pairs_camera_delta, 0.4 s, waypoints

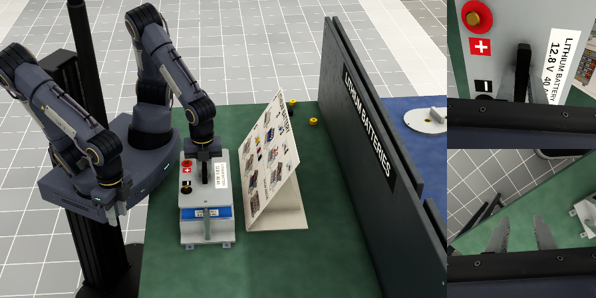R -278 176 1412, 3 80 60, 44 -55 71, 33. L -58 71 1652, 3 80 60, 100 -5 1, 16. Base. Camera 2071, -3 -80 -60

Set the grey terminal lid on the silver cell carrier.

L: position x=+0 y=+0 z=+2 grip=-16 | base forward=+0 left=+0 turn_left=+0.0
